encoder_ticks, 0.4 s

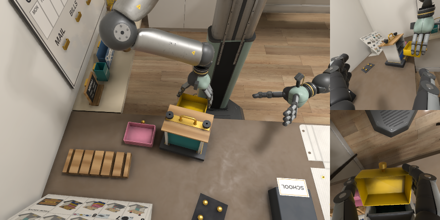R joints 59 42 -125 126 -53 -61 94, 244 -203 877, 20 -6 -98, 33 94 1, 123, tips 0 -75 145, 23 48 149, 0 65 146, -23 65 146. L joints 20 57 -90 103 19 28 97, 350 59 972, 36 -93 -12, -85 -27 -44, 126, tips 0 88 138, 23 -86 139, 0 -86 139, -23 -86 140. Torso joints 931. Base. Camera 764 -311 1661, -51 -3 -86, 0 100 -3
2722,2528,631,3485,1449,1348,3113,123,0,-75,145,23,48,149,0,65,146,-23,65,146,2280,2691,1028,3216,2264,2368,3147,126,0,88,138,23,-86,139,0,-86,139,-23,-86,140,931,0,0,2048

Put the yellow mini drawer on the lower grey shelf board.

2729,2539,634,3486,1460,1359,3107,108,0,-54,151,23,48,149,0,43,149,-23,43,149,2280,2691,1027,3216,2265,2368,3147,126,0,87,138,23,-86,139,0,-86,139,-23,-86,139,931,0,0,2048
